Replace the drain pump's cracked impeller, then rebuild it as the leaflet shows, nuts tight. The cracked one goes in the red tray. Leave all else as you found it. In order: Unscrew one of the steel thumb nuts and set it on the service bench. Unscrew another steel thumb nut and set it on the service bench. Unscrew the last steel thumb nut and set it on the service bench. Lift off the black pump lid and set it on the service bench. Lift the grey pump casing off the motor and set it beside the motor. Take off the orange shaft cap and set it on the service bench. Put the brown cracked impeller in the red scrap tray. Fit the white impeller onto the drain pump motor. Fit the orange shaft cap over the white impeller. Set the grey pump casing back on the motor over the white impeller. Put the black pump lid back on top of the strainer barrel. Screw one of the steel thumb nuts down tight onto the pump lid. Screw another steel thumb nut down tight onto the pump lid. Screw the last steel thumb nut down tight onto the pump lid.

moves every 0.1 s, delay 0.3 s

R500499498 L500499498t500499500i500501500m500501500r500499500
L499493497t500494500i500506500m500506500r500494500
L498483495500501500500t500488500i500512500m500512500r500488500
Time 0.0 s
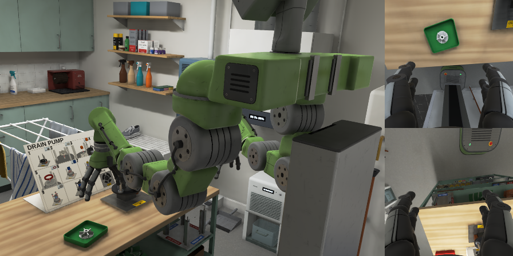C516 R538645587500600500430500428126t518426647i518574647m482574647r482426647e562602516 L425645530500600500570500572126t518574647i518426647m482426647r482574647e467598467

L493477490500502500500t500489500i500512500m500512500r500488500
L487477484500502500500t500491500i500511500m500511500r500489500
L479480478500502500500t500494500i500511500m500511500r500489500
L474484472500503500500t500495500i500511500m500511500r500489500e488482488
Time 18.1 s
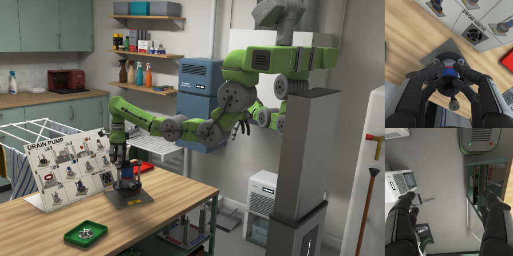C516 R573645723500600500431500428126t518426647i518574647m482574647r482426647e597602652 L421652623500600500537500593014t518515646i518485647m482486646r482515647e486598583

L502500497500531500500
Lt500504502r500494499
L505501493t500507503r500491498
Lr500494499
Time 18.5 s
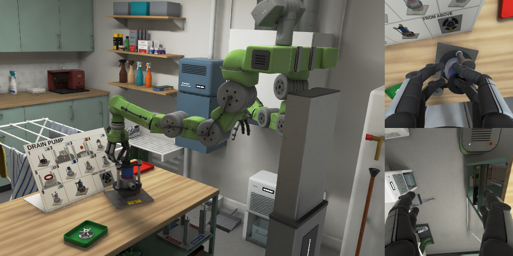C516 R572645723500600500431500428126t518426647i518574647m482574647r482426647e597602652 L420652625500600500585500552009t518510645i518485647m482485647r482522648e486595583

Lt500506502
Lt500505501r500502501
Lt500500499r500505501
L501499501500500500500t500499499r500506501
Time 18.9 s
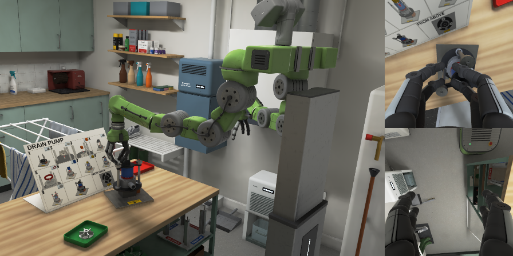C516 R573644722500600500431500428126t518426647i518574647m482574647r482426647e597602652 L421652622500600500586500551016t519516647i518485647m482485647r482509645e486595582

L501492501t500498500r500507502
L502484500t500499500r500508502
L502476499
L503478501500497500500r500501500
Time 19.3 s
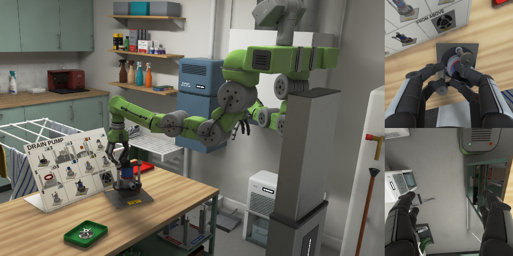C516 R572645723500600500431500428126t518426647i518574647m482574647r482426647e597602652 L421651623500600500587500550015t518515646i518485647m482485647r482512646e486595582

L503485507500493500500r500499500
L505493515500488500500
L507499522500483500500
L508505521500482500500
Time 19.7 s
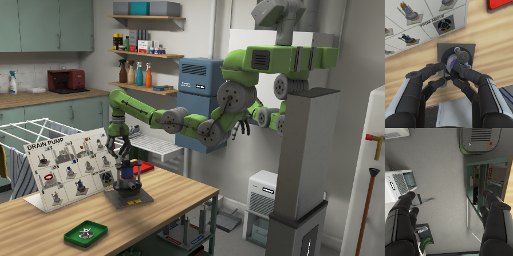C516 R573645722500600500431500428126t518426647i518574647m482574647r482426647e597602652 L421643624500600500584500554014t518515647i518485647m482485647r482516647e486591583

L506511514500485500500
L504511507501489500500
hold
hold
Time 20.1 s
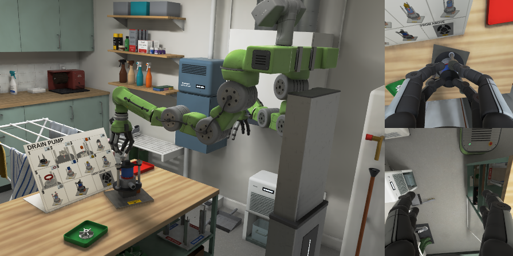C516 R572645723500600500431500428126t518426647i518574647m482574647r482426647e597602652 L424644632500600499570500571014t518515647i518485647m482485647r482515647e486592588

hold
hold
hold
L500507499
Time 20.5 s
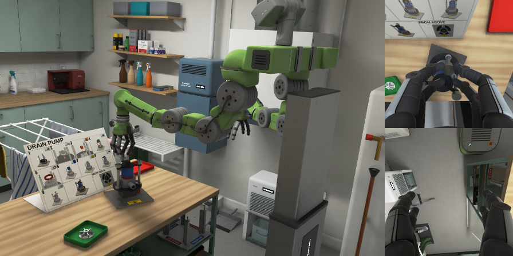C516 R573645723500600500431500428126t518426647i518574647m482574647r482426647e597602652 L424646634500600500565500576014t518515647i518485647m482485647r482515647e486593588

L500513498
L501514498
L501510498
L501506498
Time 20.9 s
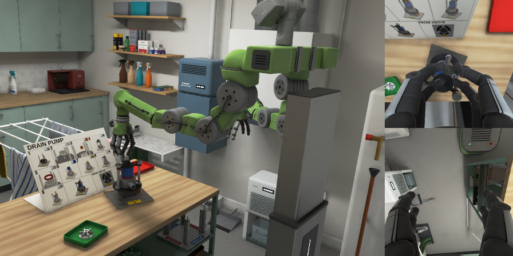C516 R573645723500600500431500428126t518426647i518574647m482574647r482426647e597602652 L424649634500600500565500576014t518515647i518485647m482485647r482515647e486595588

hold
hold
hold
Lt500495500i500506500m500506500r500495500
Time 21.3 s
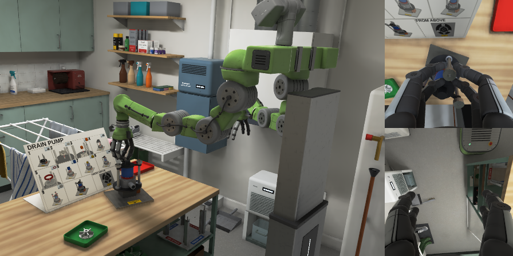C516 R573645723500600500431500428126t518426647i518574647m482574647r482426647e597602652 L424653633500600500565500576014t518515647i518485647m482485647r482515647e487596588

L501499499500499500500
L501499499500498500500t500495500i500506500m500506500r500495500
Lt500495500i500507500m500506500r500495500
L501499499500498500500t500495500m500506500r500495500
L501499499500495500500t500495500r500494500
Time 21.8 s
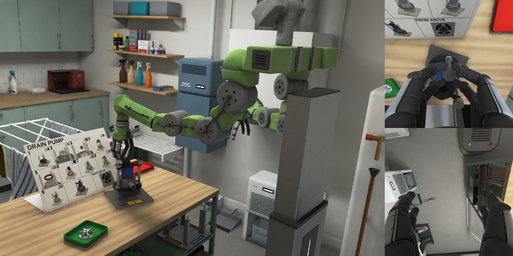C516 R573645723500600500431500428126t518426647i518574647m482574647r482426647e597602652 L424653633500600500564500577005t518510647i518490647m482490647r482511647e487596588

L501499499500478500500t500496498i500506497m500506497r500495498
L501499499500459500500t500492496i500513494m500512494r500488495
L501499498500450500500t500489495i500516492m500516492r500486493
L500499498500448500500t500488495i500516492m500517492r500485493
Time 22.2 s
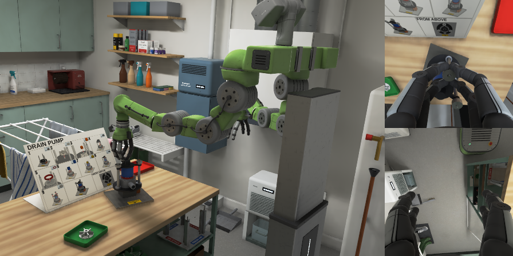C516 R573645723500600500431500428126t518426647i518574647m482574647r482426647e597602652 L424652633500600500558500581000t518507647i518493648m482493648r482508648e486597588

L500499499500448500500t500488494i500517491m500518491r500484491
L501498499500448500500t500487494i500518491m500518491r500483491
L500499499500448500500
L500498499500448500500i500516492r500486493
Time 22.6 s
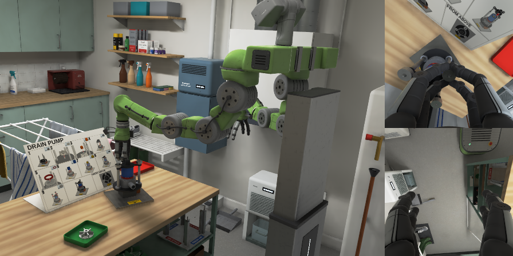C516 R573645723500600500431500428126t518426647i518574647m482574647r482426647e597602652 L424653633500600500488500599000t519506647i518495647m482495647r482506647e486600588

L500498498499448500500t499490495
L500499498500448500500
L500499498500448500500
L500499498500448500500
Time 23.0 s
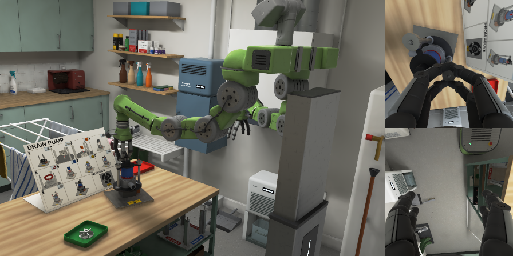C516 R573645723500600500431500428126t518426647i518574647m482574647r482426647e597602652 L424653633500600500422500563000t520504646i518497646m482497646r482503645e486602588

L500499498500448500500
L500499498500448500500
L500499498500448500500
L500499498500448500500
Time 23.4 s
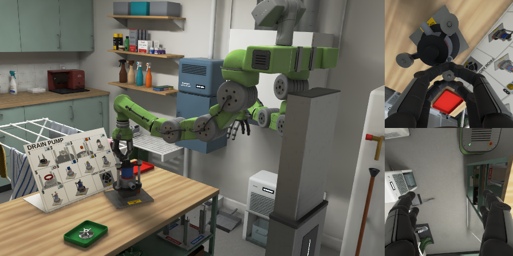C516 R573645723500600500431500428126t518426647i518574647m482574647r482426647e597602652 L424653634500600500401500490000t520504646i518497646m482496646r482502645e486605588

L500499498500448500500
L500499498500448500500
L500499498500448500500
L501499498500448500500
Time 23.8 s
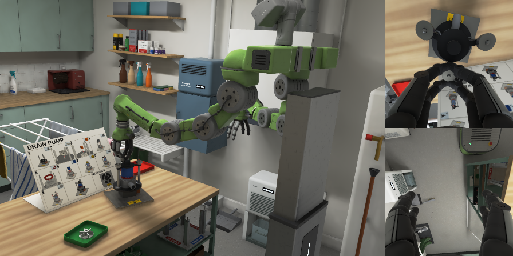C516 R573645723500600500431500428126t518426647i518574647m482574647r482426647e597602652 L424652634500600500436500423000t520504646i518497646m482495647r482502645e485606589

L501499498500448500500
L501499498500448500500
L501499498500448500500
L501499498500448500500
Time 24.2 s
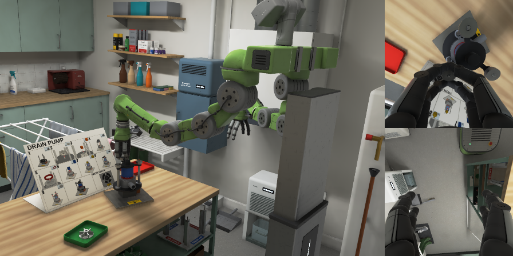C516 R573645723500600500431500428126t518426647i518574647m482574647r482426647e597602652 L424652634500600500519500402000t520504646i518497646m482495647r482502645e485608589

L501499498500448500500
L501499498500448500500
L501499498500448500500
L501499498500452500500
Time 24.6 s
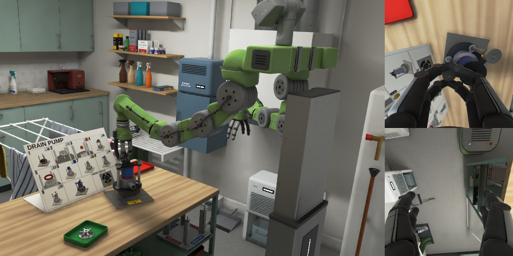C516 R573645723500600500431500428126t518426647i518574647m482574647r482426647e597602652 L424652634500600500582500443000t520504646i518497646m482495647r482502645e485608589

L501499498500469500500
hold
Lt499491496i500514493m500514493r500489495
Lt499490495i500516492m500516492r500488494
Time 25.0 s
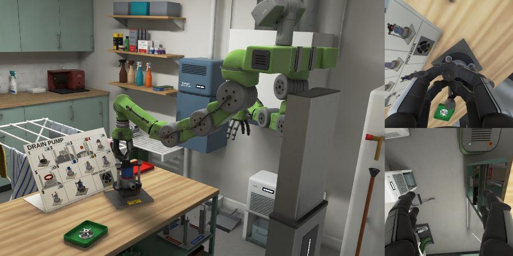C516 R573645723500600500431500428126t518426647i518574647m482574647r482426647e597602652 L424652633500600500600500504000t520505646i518497646m482496646r482502645e485609589

Lt499491496i500513493m500513493r500490495
Lt499492496i500512494m500513494
Lt499493497i500510495m500510495r500492497
L501498498500499500500t499500499i500501498m500502498r500500499
L501498498500510500500t499508500i500491500m500492500r500509501
L501498498501531500500t499510500i500488500m500489500r500512501
L501498498501547500500t499510501i500487501m500488501r500513502
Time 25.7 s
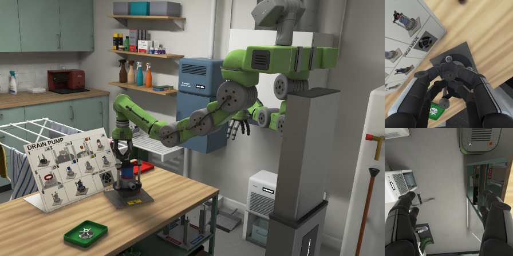C516 R573645723500600500431500428126t518426647i518574647m482574647r482426647e597602652 L424652633500600500600500504000t520505646i518497646m482496646r482503645e485609589

L502499499500552500500i500490500r500510501
L502499499500552500500t500502500i500497500m500498500r500503500
L501499499500552500500t500499500
L500499499500553500500t500499500i500502500m500501500r500498500
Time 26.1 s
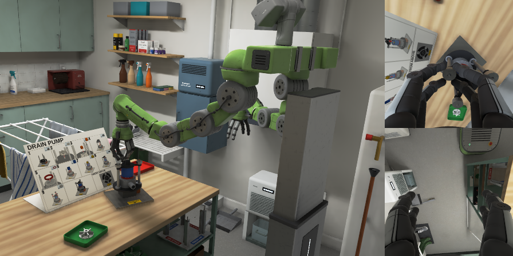C516 R573645723500600500431500428126t518426647i518574647m482574647r482426647e597602652 L424652633500600500586500449015t519516647i518484646m482485647r482516647e485608589

L501500499500553500500
L501499499500552500500
L501499499500552500500
L501499499500552500500
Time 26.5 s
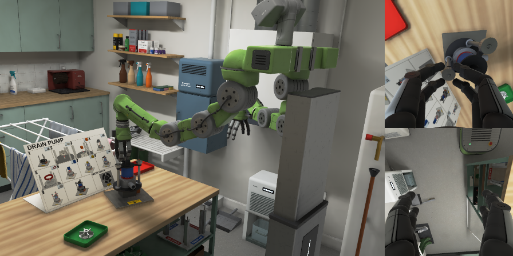C516 R573645723500600500431500428126t518426647i518574647m482574647r482426647e597602652 L424652633500600500525500403014t519515647i518485646m482485647r482515646e485607589

L502499498500552500500
L501499499500552500500
L501499499500552500500
L501499499500552500500
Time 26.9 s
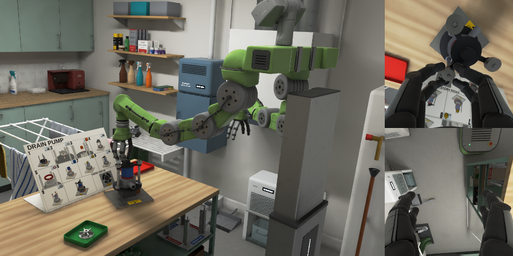C516 R573645723500600500431500428126t518426647i518574647m482574647r482426647e597602652 L424652633500600500449500414014t519515647i518485646m482485647r482515647e485606589

L501499499500552500500
L501499499500552500500
L501499498501552500500
L501499498501553500500
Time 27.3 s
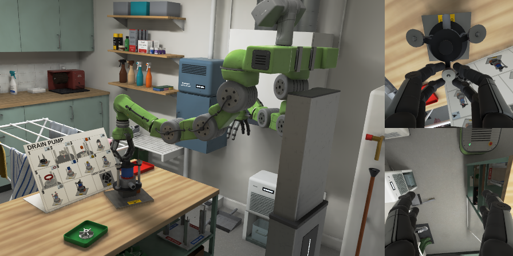C516 R573645723500600500431500428126t518426647i518574647m482574647r482426647e597602652 L424652633500600500403500474014t519515647i518485646m482485647r482515647e485604589

L501499499500552500500
L501499499500552500500
L501499499500552500500
L501500499500552500500
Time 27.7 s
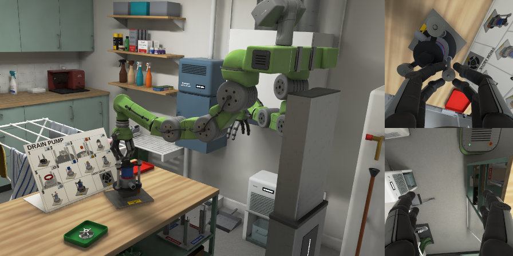C516 R573645723500600500431500428126t518426647i518574647m482574647r482426647e597602652 L424652633500600500419501558014t519515647i518485646m482485647r482515647e486602588

L501499499501552501500
L501499499501552500500
L501499498500552500500
L501499498500552500500
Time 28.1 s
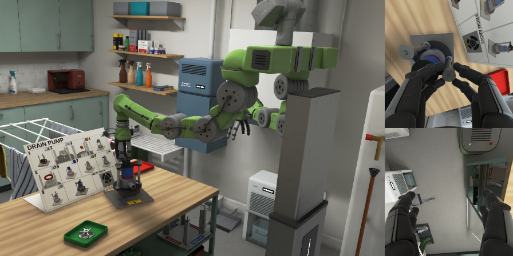C516 R573645723500600500431500428126t518426647i518574647m482574647r482426647e597602652 L424652634500600500483500599014t519515647i518485646m482485647r482515647e486600588

L501500499500552500500
L501499499501552500500
L501499499501552500500
L501500499500540500500
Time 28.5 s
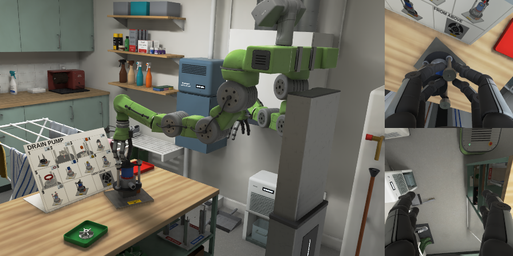C516 R573645723500600500431500428126t518426647i518574647m482574647r482426647e597602652 L424652633500600500549500587014t519515647i518485646m482485647r482515647e486596588

L501499499500520500500
hold
hold
hold
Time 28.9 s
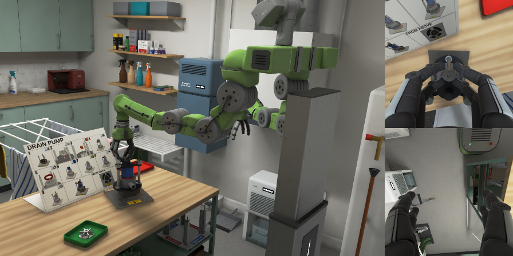C516 R573645723500600500431500428126t518426647i518574647m482574647r482426647e597602652 L424652634500600500588500547014t519515647i518485646m482485647r482515647e486594588

L501499498500499500500t500495500i500504501m500505500r500495500
L501499498500498500500
Lt500495500i500505500m500505500r500495500
L501500499500498501500t500500499i500506500m500505500r500495500
Li500506500m500505500r500495500
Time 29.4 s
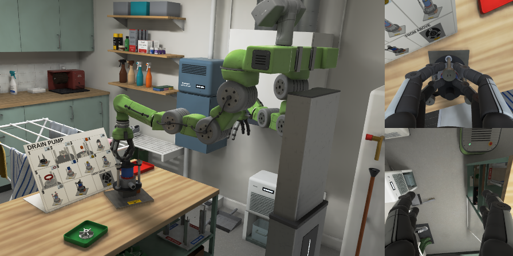C516 R573645723500600500431500428126t518426647i518574647m482574647r482426647e597602652 L424652633500600500588500548009t519512647i518487647m482488647r482512647e486594588

L501499499500495500500t500501500i500506500m500505500r500495500
L500499499500476500500t500496499i500504497m500504498r500496498
L501499499500456500500t500491497i500510494m500509495r500490495
L501499499500447500500t500488495i500514492m500515492r500485492
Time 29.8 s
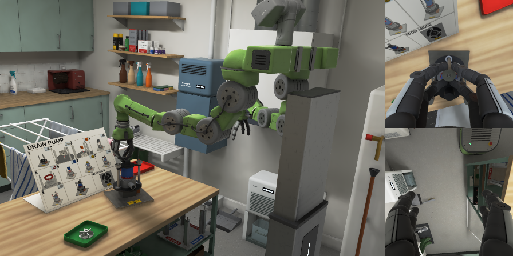C516 R573645723500600500431500428126t518426647i518574647m482574647r482426647e597602652 L424652633500600500586500550004t519512646i518492647m482492647r482508647e487595588

L501499499500445500500t500489495i500514493m500516492r500485492
L501498499500444500500m500513494r500488494
L500498499500445500500
L500498499500445501500m500513493
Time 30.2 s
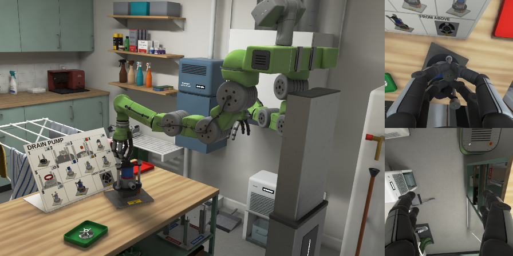C516 R573645723500600500431500428126t518426647i518574647m482574647r482426647e597602652 L424653633500600500529500596000t519508645i518496645m482496645r482503645e486598588

L500498499500445501500
L500498499500444500500
L500498499500444500500r500489494
L500498498500445500500
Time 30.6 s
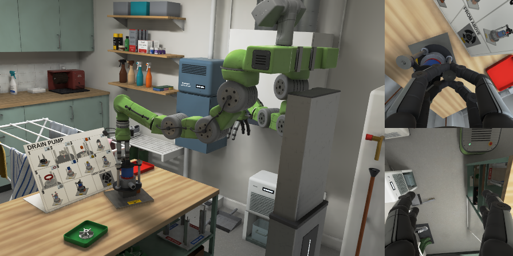C516 R573645723500600500431500428126t518426647i518574647m482574647r482426647e597602652 L424653633500600500450500586000t519507645i518496645m482496645r482503645e486601588

L500498498500445500500
L500498498500445500500
L500498498500444500500
L500498498500444500500
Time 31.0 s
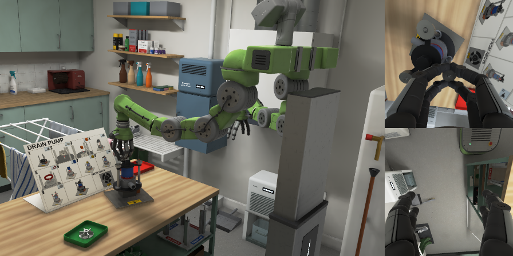C516 R573645723500600500431500428126t518426647i518574647m482574647r482426647e597602652 L424653634500600500405500531000t519507645i518496645m482496645r482503644e486603588

L500498498500445500500
L500498498500445500500
L500498498500444500500
L501498498500444500500
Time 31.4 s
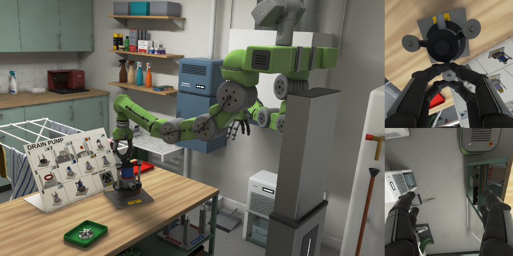C516 R573645723500600500431500428126t518426647i518574647m482574647r482426647e597602652 L424652634500600500413500451000t519507645i518496645m482496645r482502644e485606589

L501498497500445500500
L501498498500445500500
L501498498500445500500
L501498498500445500500
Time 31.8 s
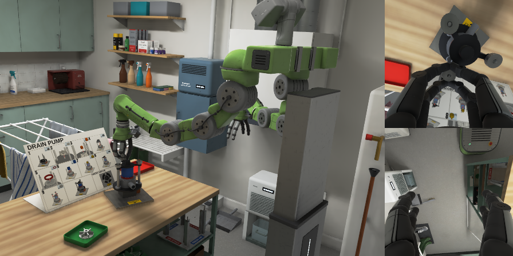C516 R573645723500600500431500428126t518426647i518574647m482574647r482426647e597602652 L424652634500600500477500403000t519507645i518496645m482495645r482502644e485607589

L501498498500444500500
L501498498500444500500
L501498498500445500500t499492497
L501498498500445500500
